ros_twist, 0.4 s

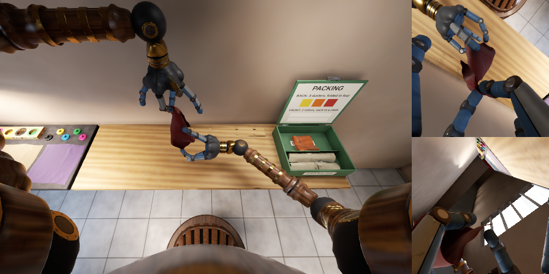R 505 110 190, 0 100 3, -100 0 0, 25, tips 0 -23 177, 145 0 159, 0 22 176, -145 0 159. L 551 136 423, 0 0 -100, -98 18 0, 0, tips 0 11 175, 115 0 177, -1 -8 174, -116 0 177. Base. Head 0 56. Camera 108 0 872, 56 0 -83, 0 -100 0

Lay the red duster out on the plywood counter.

right_twist: {linear: {x: 0.000, y: 0.000, z: 0.000}, angular: {x: 0.00, y: 0.00, z: 0.00}}
right_gripper: {position: 0.000}
right_thumb: {thumb_x: 0.000, thumb_y: 0.016, thumb_z: -0.006}
right_index: {index_x: -0.008, index_y: 0.000, index_z: 0.006}
right_middle: {middle_x: 0.000, middle_y: -0.020, middle_z: -0.010}
right_ring: {ring_x: 0.009, ring_y: 0.000, ring_z: 0.006}
left_twist: {linear: {x: 0.000, y: 0.000, z: 0.000}, angular: {x: 0.00, y: 0.00, z: 0.00}}
left_gripper: {position: 0.000}
left_thumb: {thumb_x: 0.000, thumb_y: 0.000, thumb_z: 0.000}
left_index: {index_x: 0.000, index_y: 0.000, index_z: 0.000}
left_middle: {middle_x: 0.000, middle_y: 0.000, middle_z: 0.000}
left_ring: {ring_x: 0.000, ring_y: 0.000, ring_z: 0.000}
cmd_vel: {linear: {x: 0.000, y: 0.000}, angular: {z: 0.000}}
head: {pan: 0.00, tilt: 0.00}
